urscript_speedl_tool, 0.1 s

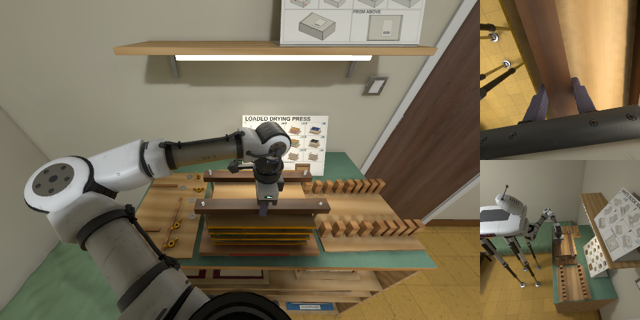R 65 415 301, -1 100 0, 0 0 100, 38. Base. Head 0 39. Camera 613, 0 63 78, 100 0 0

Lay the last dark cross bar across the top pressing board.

speedl(in_tool([0.000, 0.000, 0.024, 0.00, 0.00, 0.00]), a=5)
rq_move(191)
set_base([0.000, 0.000, 0.00])
set_head([0.00, 0.00])
